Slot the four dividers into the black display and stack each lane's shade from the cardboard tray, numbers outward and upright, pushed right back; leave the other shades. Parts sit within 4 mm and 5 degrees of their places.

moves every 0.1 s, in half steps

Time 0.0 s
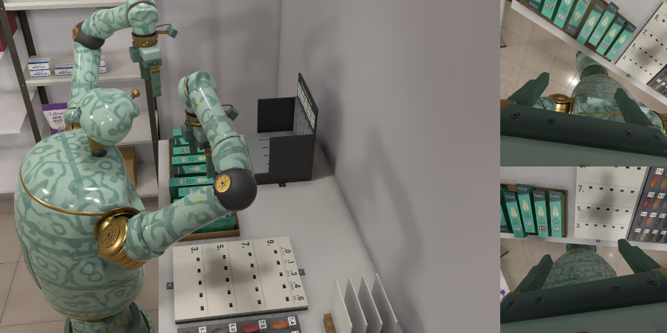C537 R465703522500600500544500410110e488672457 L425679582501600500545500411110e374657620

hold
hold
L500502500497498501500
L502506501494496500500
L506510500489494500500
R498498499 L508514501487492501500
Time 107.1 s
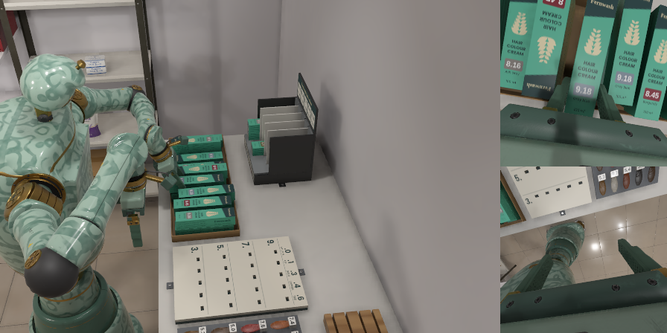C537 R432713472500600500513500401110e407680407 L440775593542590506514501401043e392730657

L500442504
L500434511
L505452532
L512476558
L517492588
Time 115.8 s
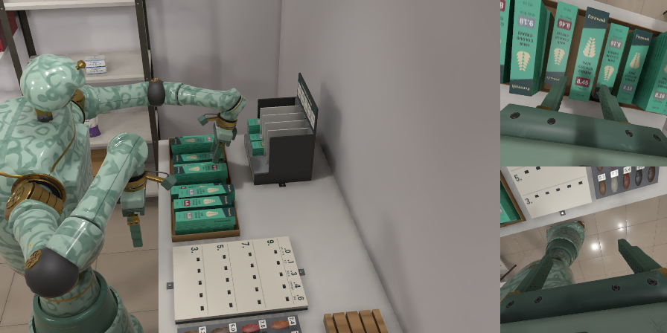C537 R432713471500600500513500401110e407680407 L465763614470595496485499599053e415716642

hold
L497518501
L497538501502500501500
L499552502
L499558502
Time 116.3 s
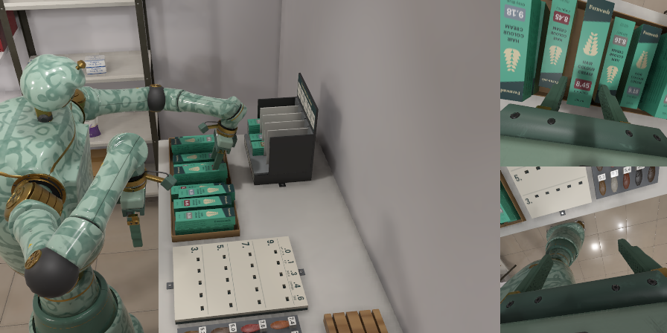C537 R432713471500600500513500401110e407680407 L465770614469595497485498599053e415721641

L497550501
L498538499
L500520500
L500506500500500500460
L500500500500500500460
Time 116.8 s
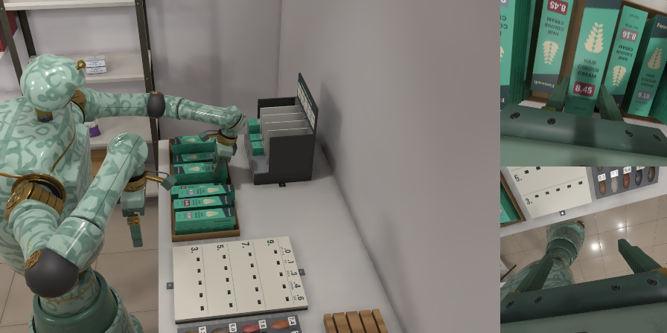C537 R432713471500600500513500401110e407680407 L465779614469595497485498599043e414727639

L498500499500500500460
L498500499501500498490
L498500499501500498490
L500500500500498500490
hold
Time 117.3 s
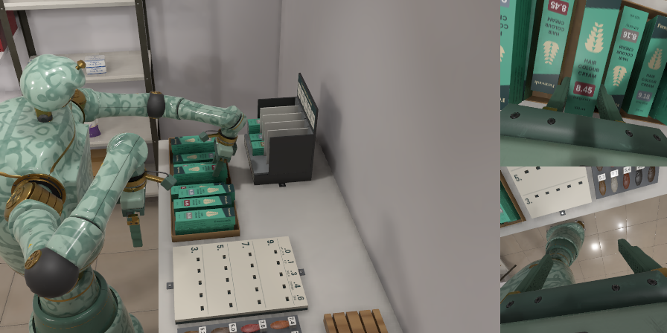C537 R432713471500600500513500401110e407680407 L465779614469595497485499599043e414727639

hold
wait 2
L497480501
L497458501
L498440499
L500432500500498500500
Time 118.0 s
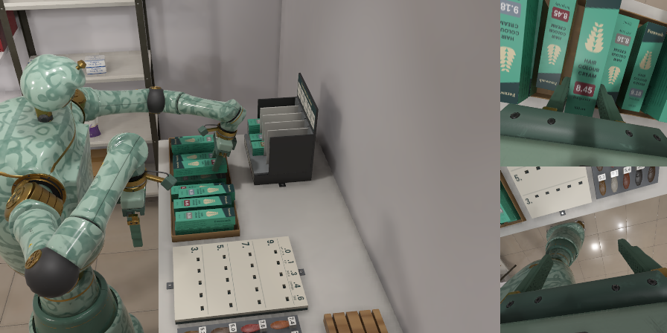C537 R432713472500600500513500401110e407680407 L465771614470595497484498599043e414722641

L497448501500482500500
L495472502499462502500
L494490504499438502500
L493496506497418501500
L493500508497406501500
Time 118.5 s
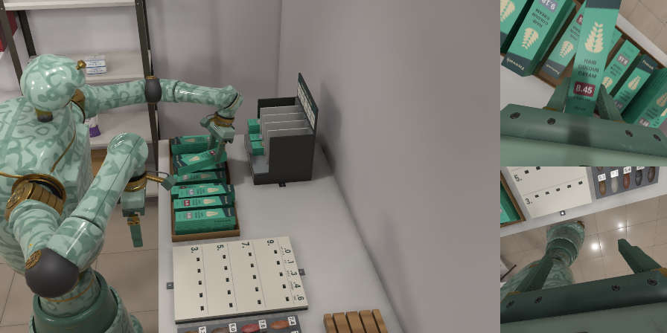C537 R432713471500600500513500401110e407680407 L464764615475595483442499581043e410716648

L495500509499400502500
L494500510499398502500
L496500511498396499500
L495500513498398499500
L494502515499396502500
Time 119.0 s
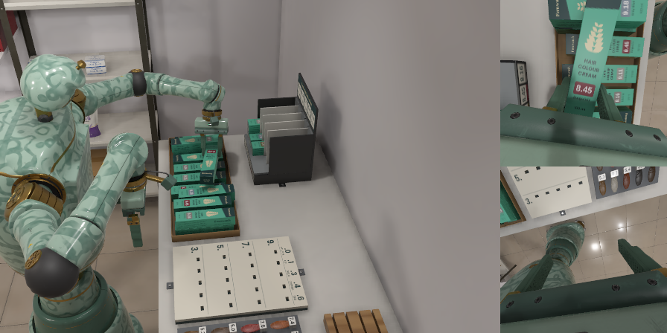C537 R432713472500600500513500401110e407680407 L462765618502595470400500496043e395715660

L496502516499398502500
L495500517500400500500
L493500519500400500500
L492502520499398502500
L492502520499400502500
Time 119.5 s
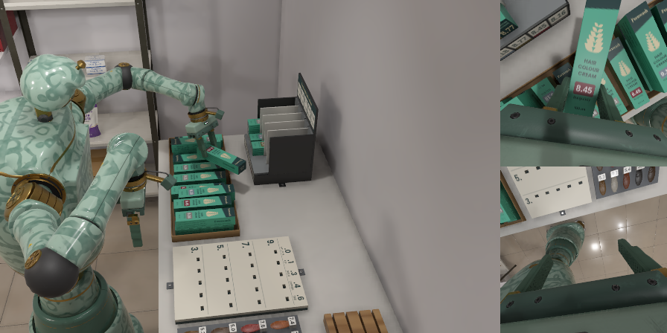C537 R432713472500600500513500401110e407680407 L461765623527595485449501414043e384713665

L490502520500406500500
L497502518500422500500
L508506514500440500500
L530518512499464502500
L549524511500484500500
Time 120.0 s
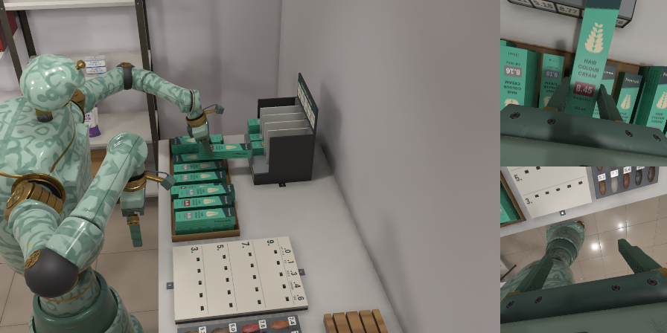C537 R431713472500600500513500401110e407680407 L463768627530595505512501401043e387713664

L548522508
L537516504
L519506501501500498500
L504500500
L500498500
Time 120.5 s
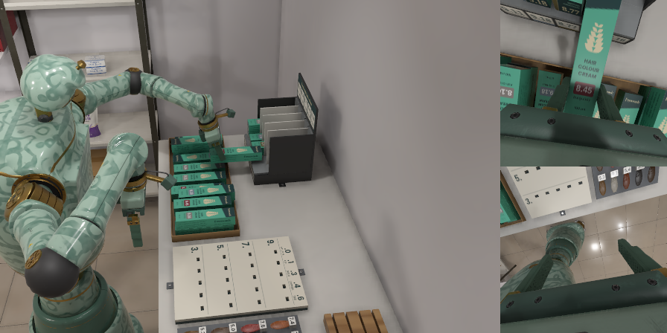C537 R432713472500600500513500401110e407680407 L471772629530595506514502401043e393715661

hold
hold
L504496500
L511494500
L519496501
L529498503
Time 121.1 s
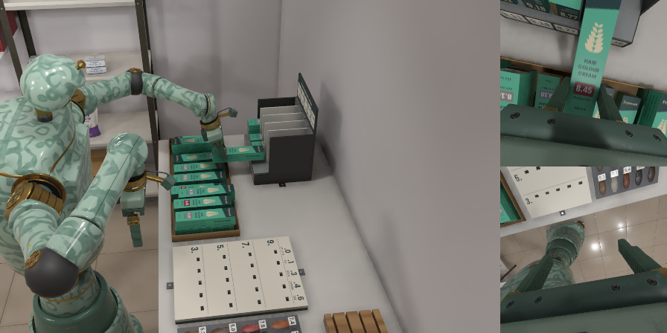C537 R432713472500600500513500401110e407680407 L474771629530595506514501401043e395715660

L539498504
L546498507
L555498508
L562500507
L555506507
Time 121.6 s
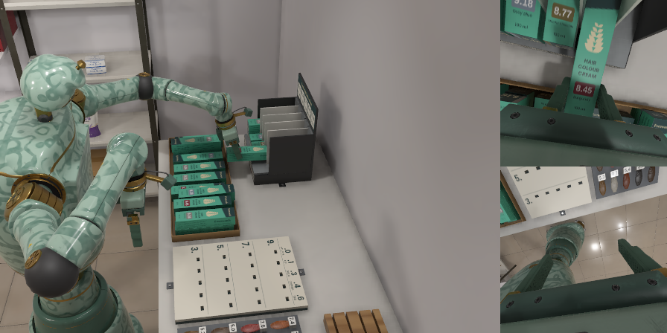C537 R432713472500600500513500401110e407680407 L486772631529595506514501401043e405717652

L543512506
L526516506
L512516502
hold
L500502500501498498500
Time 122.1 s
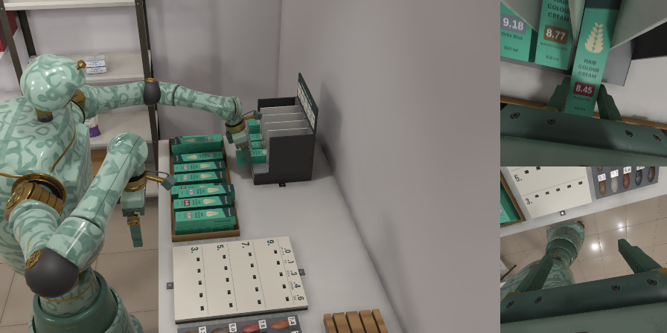C537 R432713472500600500513500401110e407680407 L495776632530595506514502401043e409719648

L497500501
hold
L499498502500500500510
L500498500
hold
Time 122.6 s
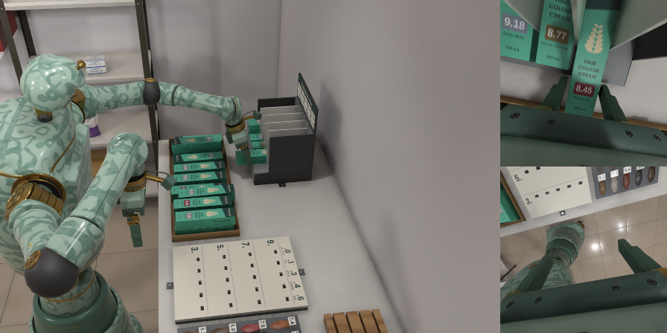C537 R432713472500600500513500401110e407680407 L495776632531595506515502401053e409719648

hold
L496500500
L482500497
L465500495
L445502493500500496500
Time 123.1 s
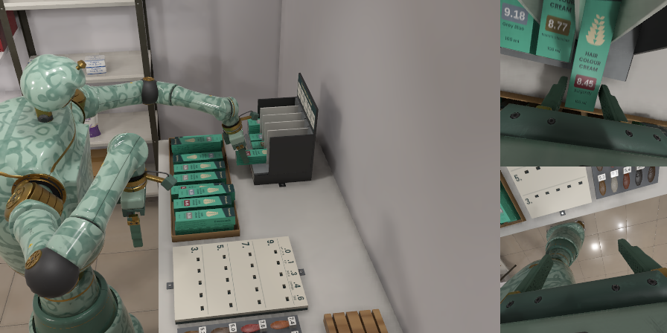C537 R432713471500600500513500401110e407680407 L492776631531595506515502401053e406719651

L430504492500500489500
L437506491502500477500
L452506486505500470500
L477504472502502477500
L501502464
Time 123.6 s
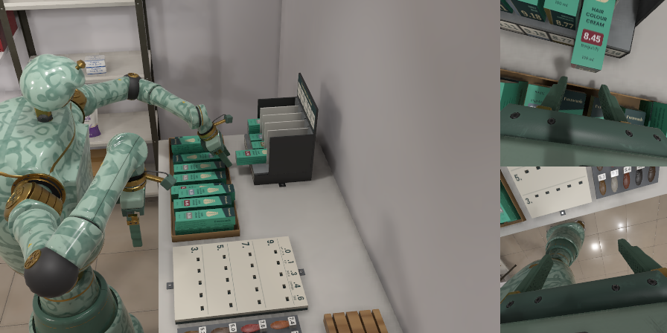C537 R431713472500600500513500401110e407680407 L477777627549587509515501401053e391721661

L526502472501500498500
L546500488
L556498500
L562496507
L559498508
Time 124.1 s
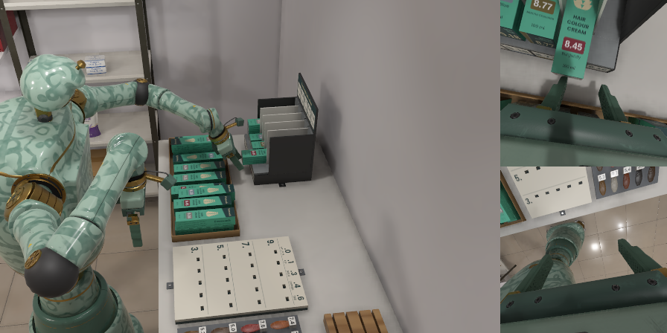C537 R432713472500600500513500401110e407680407 L488777624549587509515502401053e400723654

L551498507e534496474
L538496506
L526498506
L514498501
hold
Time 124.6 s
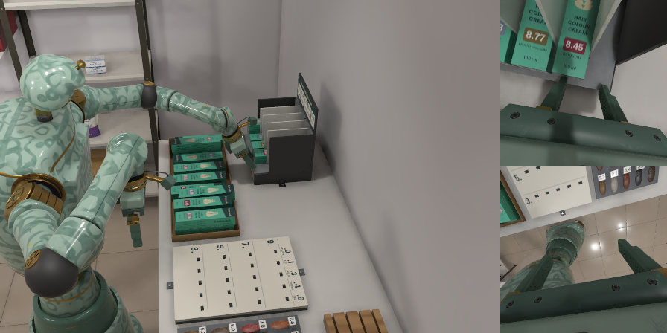C537 R431713472500600500513500401110e407680407 L499777626548587509515502401053e407723649

hold
hold
L487488499
L473476498499504497500
L458468499498512499500
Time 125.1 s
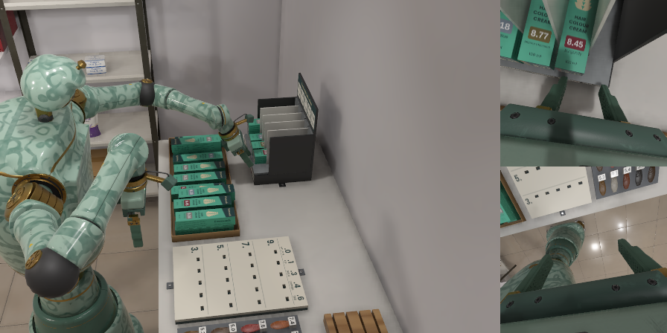C537 R432713471500600500513500401110e407680407 L495774625550586507513501401053e404722651

L451466500499524502500
L457474507500546504500
L466484517500568504500
L467490524500586504500
L463492529500596504500
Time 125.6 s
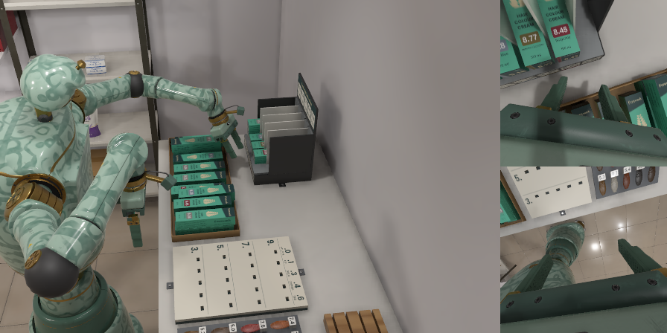C537 R432713472500600500513500401110e407680407 L484769629542589481455502411053e393718660

L461490530502600505500
L461490530502600505500
L460492532505600504500
L458492535506602502500
L459492538506600500500
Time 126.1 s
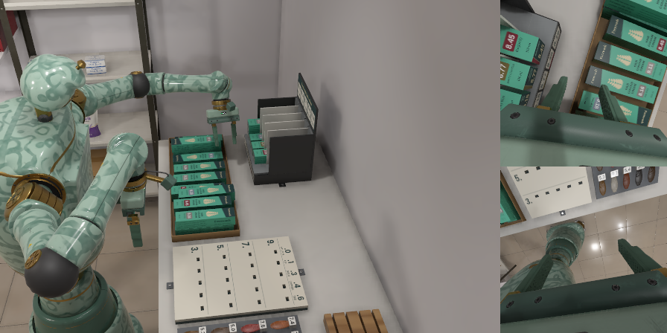C537 R432713472500600500513500401110e407680407 L473766638507591460401501485053e397717658

L459492540508600501500
L459492540509600499500
L460494542509602499500
L462494547508600497500
L462494547508598495500
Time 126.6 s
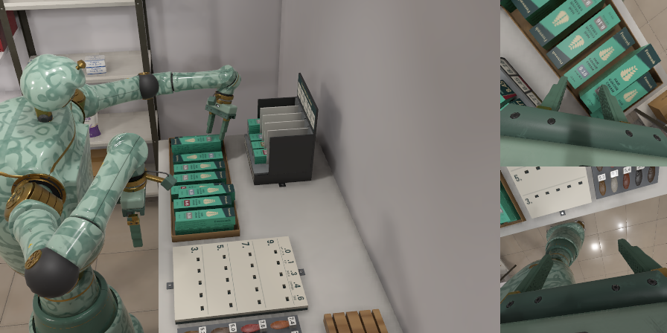C537 R432713471500600500513500401110e407680407 L462764650475594476431501572053e405715652

L465492544507592494500
L471494540506584496500e489492511
L481496531505562498500e489488511
L488496519503538499500e488494508
L493498508501518498500
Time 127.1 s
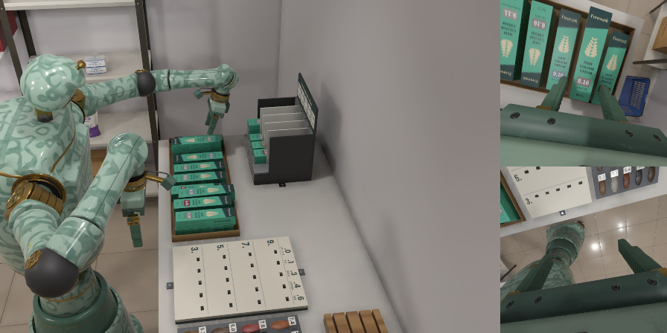C537 R432713471500600500513500401110e407680407 L457763658469595496482499598053e402714655

L497500503500506500500
hold
hold
L497516501
L497534501
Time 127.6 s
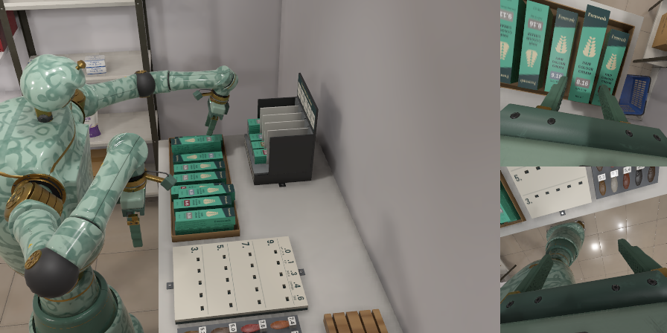C537 R432713471500600500513500401110e407680407 L456766659469595496485499599053e402715655

L499550502
L499556502
L498550499
L498536499
L500518500
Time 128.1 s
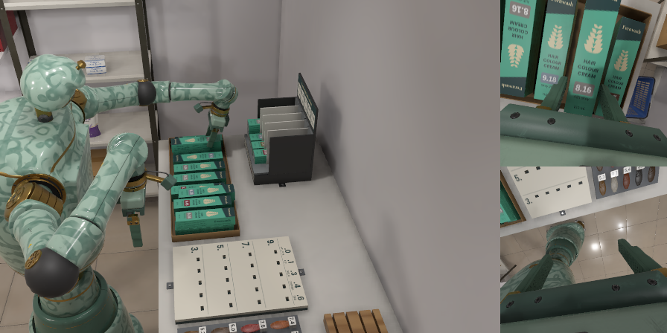C537 R432713472500600500513500401110e407680407 L456778659469595496485499599053e402723653

L500504500500500500460
L498500499502500501460
L498500499503500499460
L500500500501500498490
L500502500500500500490
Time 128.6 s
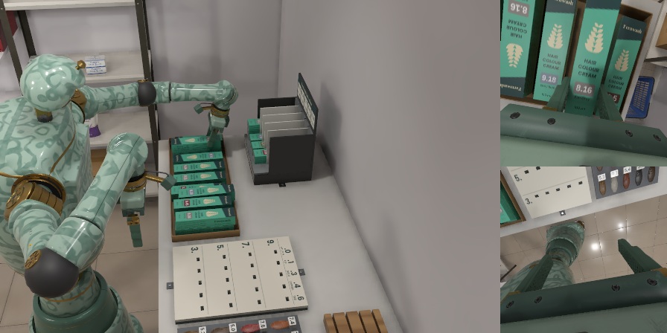C537 R432713471500600500513500401110e407680407 L456778659469595497485498599043e402723653

L500500500500500500490
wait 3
L498482499
L498460499
L500440500500498500500
L499434497500494500500
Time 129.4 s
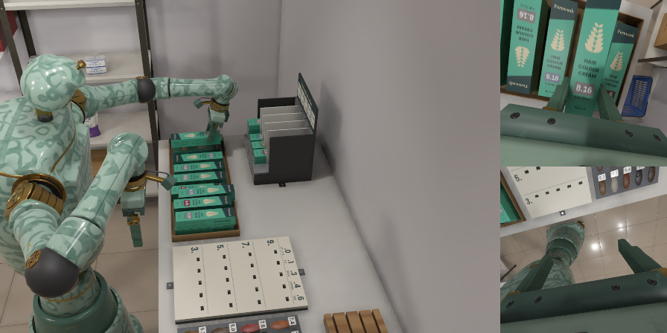C537 R432713472500600500513500401110e407680407 L456771659469595497484498599043e402719654

L498452489500480500500
L501476477497460501500
L502490462497436501500
L502496451499416502500
L502500445497404501500
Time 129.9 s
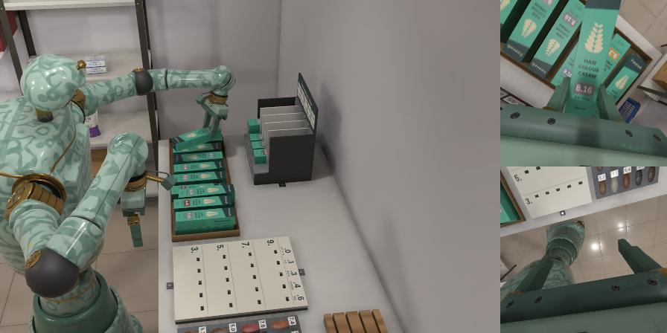C537 R432713472500600500513500401110e407680407 L457764651475595483440498580043e399714657

L505500444497400501500
L507502445497400501500
L507502445497400501500
L506500446497398501500
L507500449500396500500
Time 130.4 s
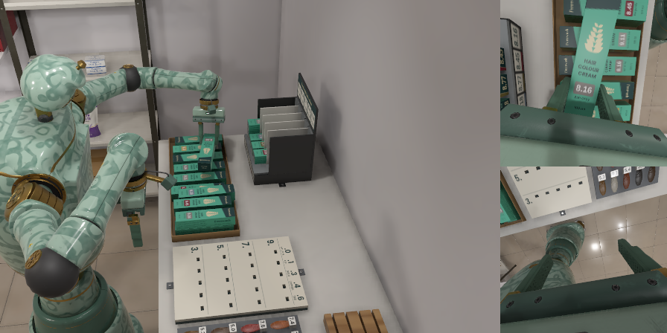C537 R432713472500600500513500401110e407680407 L459765636501595470400499495043e388713664

L507502449500398500500
L506502451498400499500
L506502453498398499500
L503500454500400500500
L501502453499400502500
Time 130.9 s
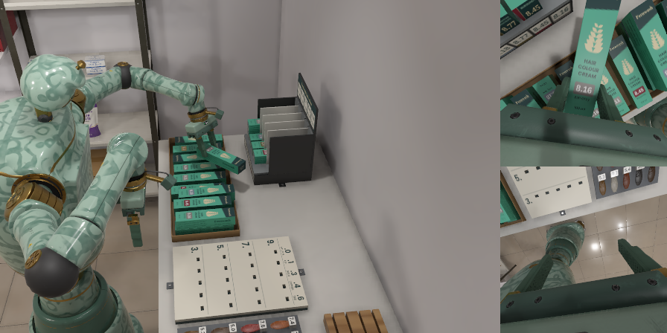C537 R432713472500600500513500401110e407680407 L461766622527595486449501414043e384712665

L501502458500406500500
L507504466500422500500
L516506476500440500500
L534512490500464500500
L549518500500484500500
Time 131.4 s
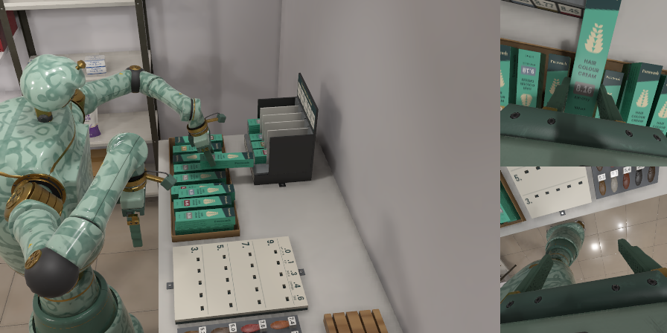C537 R432713471500600500513500401110e407680407 L465768615530595505512502401043e396713660

L548518504498494499500
L536512506
L520506504
hold
hold
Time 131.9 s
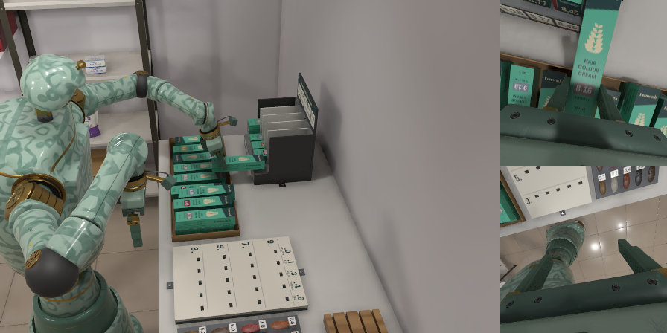C537 R432713472500600500513500401110e407680407 L474772615530595506515501401043e401716656

hold
L504496501
L510494502501500498500
L519494501
L529496503e518494488
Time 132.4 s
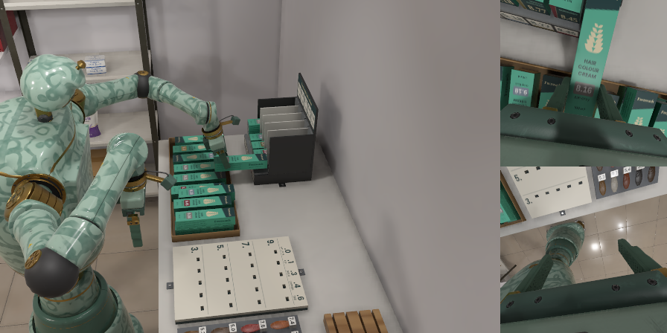C537 R432713472500600500513500401110e407680407 L477771616530595506515501401043e402716655

L539498504
L546498507
L555498507
L559498508
L555506508
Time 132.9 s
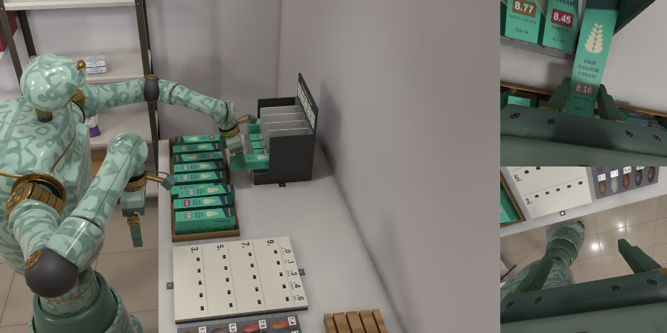C537 R432713471500600500513500401110e407680407 L491772618530595506515501401043e410716648

L543512506
L526516504
L512516502
L503508499
hold
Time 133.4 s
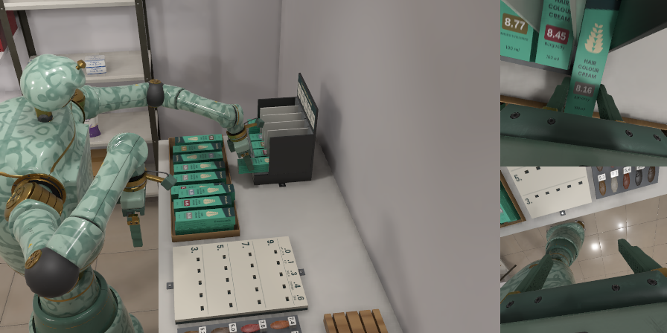C537 R432713472500600500513500401110e407680407 L496775619531595506515501401043e414718643

hold
L500500500500500500510
hold
hold
hold
L496498500
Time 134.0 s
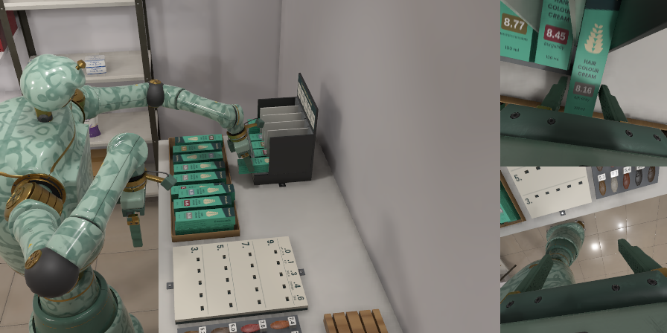C537 R432713471500600500513500401110e407680407 L497776619531595506515501401053e414718643

L481498499
L465500497
L445504493502500494500
L431506490502500488500
L435508490502500477500
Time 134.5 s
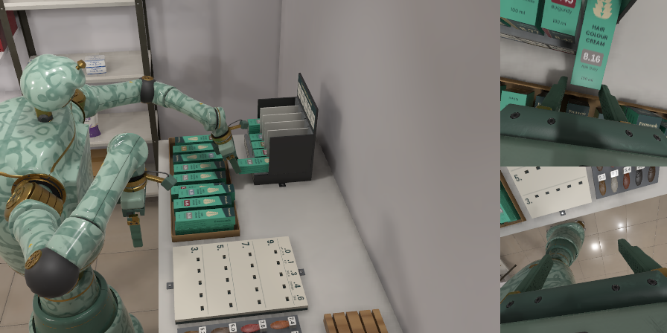C537 R432713471500600500513500401110e407680407 L484776617538592508515502401053e405719651

L452508486503500471500
L476506473502500479500
L501502464501500492500
L526502472
L546500488
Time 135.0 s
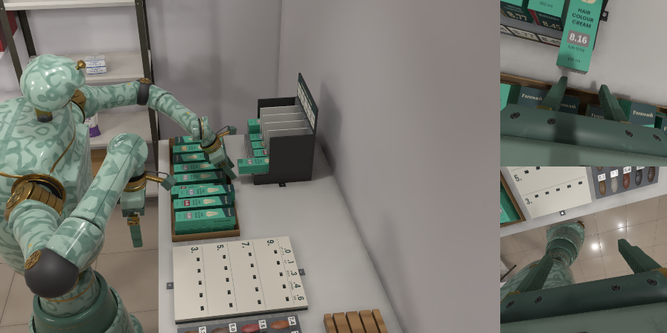C537 R432713471500600500513500401110e407680407 L483778610549587509515502401053e402722653

L558498501
L562498507e532494474
L561496509
L553496508501502498500
L538498506
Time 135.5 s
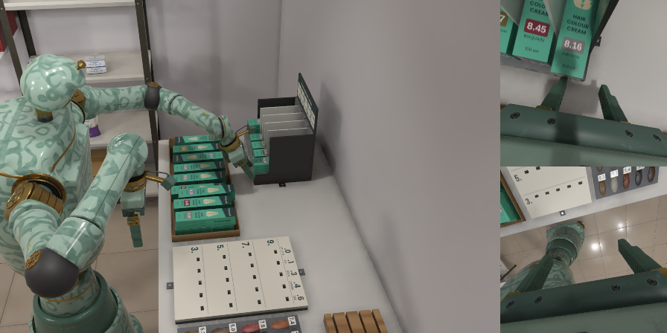C537 R432713471500600500513500401110e407680407 L498778612549587509515502401053e411722645

L526498506
L514496503
hold
L504500500
hold
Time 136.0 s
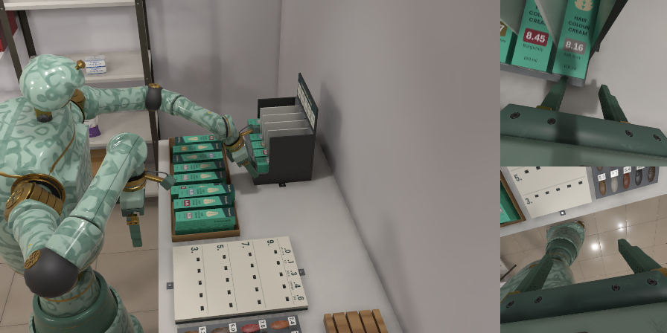C537 R431713471500600500513500401110e407680407 L501777613549587509515502401053e412722643

L502498501
L490488498
L474476494
L454468486
L440464472
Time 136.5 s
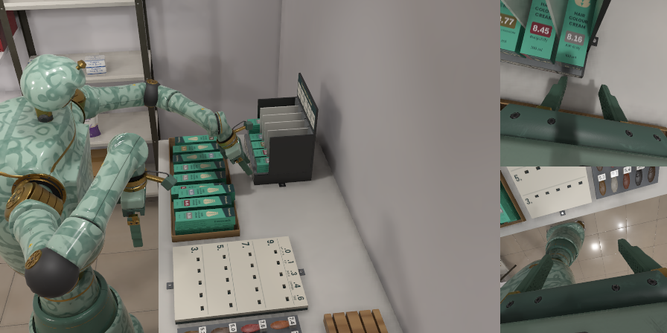C537 R432713472500600500513500401110e407680407 L494772610550586509515501401053e410720647

L435472447499500502500
L434484421500500504500
L428490399500500506500
L423490390500500506500
L421490390500500506500e543486457
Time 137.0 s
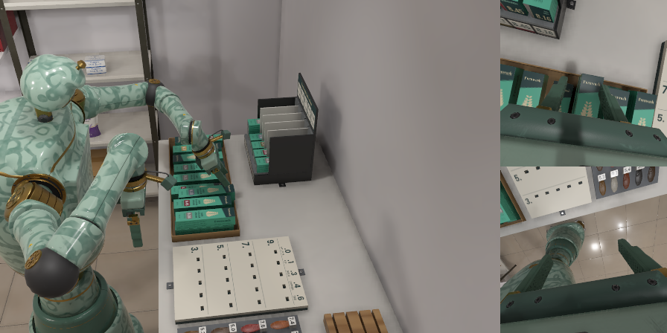C537 R432713471500600500513500401110e407680407 L475767586547588508515501401053e412718645

L420490387500500506500
L420490387500500506500
L421490390500500506500
L432490405
L444492422500500504500
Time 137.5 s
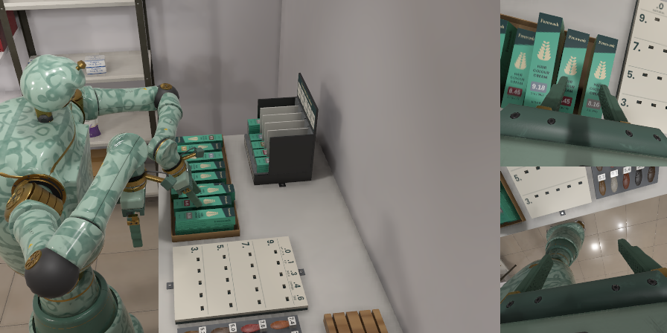C537 R432713471500600500513500401110e407680407 L455765557544590507515501401053e426713627

L458494443
L473496466
L487498484
hold
hold
hold
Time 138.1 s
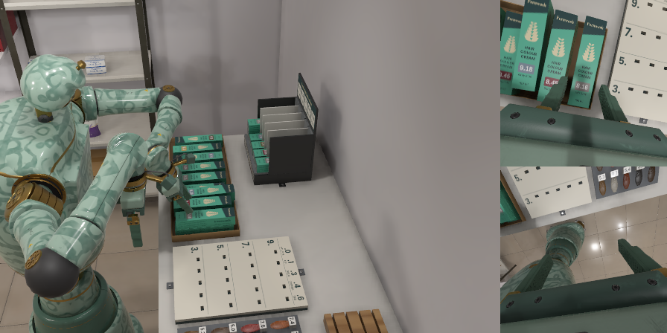C537 R432713472500600500513500401110e407681407 L451764550543590507515501401053e430710618

L501514498497500501497
L501528496
L503530499498500499500
L500528500e492532503
L497530501
